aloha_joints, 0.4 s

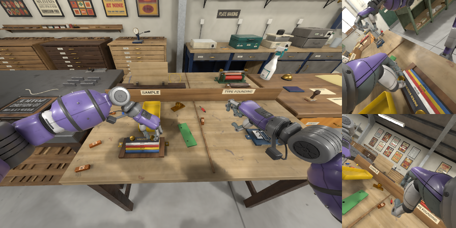R joints 14 48 10 132 51 -41 5, 479 -230 1054, 56 25 -79, 72 32 62, 28, tips 16 17 107, 16 76 108, 6 43 74, -10 40 66. L joints 88 42 -74 93 102 -67 -56, 469 85 943, 1 0 -100, 13 99 0, 13, tips 19 -32 124, 24 -61 125, 6 -58 124, -10 -43 56. Torso joints 469. Base. Head 0 42. Camera 152 0 1364, 74 0 -67, 0 -100 0
[1.532, 0.740, -1.294, 1.625, 1.787, -1.171, -0.969, 0.13, 0.019, -0.032, 0.124, 0.024, -0.061, 0.125, 0.006, -0.058, 0.124, -0.010, -0.043, 0.056, 0.237, 0.842, 0.168, 2.308, 0.887, -0.714, 0.095, 0.29, 0.016, 0.017, 0.107, 0.016, 0.076, 0.108, 0.006, 0.043, 0.074, -0.010, 0.040, 0.066, 0.469, 0.000, 0.000, 0.000, -0.002, 0.732]

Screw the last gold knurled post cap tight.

[1.547, 0.726, -1.313, 1.602, 1.818, -1.194, -1.032, 0.00, 0.018, -0.068, 0.107, 0.021, -0.042, 0.118, 0.005, -0.042, 0.116, -0.010, -0.043, 0.056, 0.237, 0.843, 0.170, 2.309, 0.890, -0.714, 0.096, 0.29, 0.016, 0.017, 0.107, 0.016, 0.077, 0.108, 0.006, 0.043, 0.074, -0.010, 0.040, 0.065, 0.469, 0.000, 0.000, 0.000, -0.002, 0.731]
